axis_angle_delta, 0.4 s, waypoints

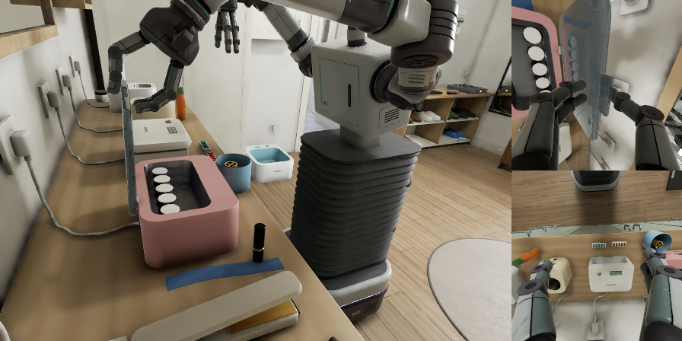R 564 -18 321, 0 0 -100, 0 100 0, 126, tips 0 -75 146, 12 74 147, -12 74 147. L 841 369 272, 63 1 -77, 77 1 63, 28, tips 0 23 145, 12 -23 146, -12 -21 147. Camera 843 894 392, -36 -82 -45, -92 38 6

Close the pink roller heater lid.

right position: -0.2 0.0 0.1; rotation: 0.30 -0.95 -0.06 0.1
left position: -7.2 0.0 -1.7; rotation: -0.01 -1.00 -0.03 7.0; gripper: 0.7; thumb: 0.0 -0.8 -0.2; index: 0.0 0.7 -0.1; middle: 0.0 0.6 -0.1
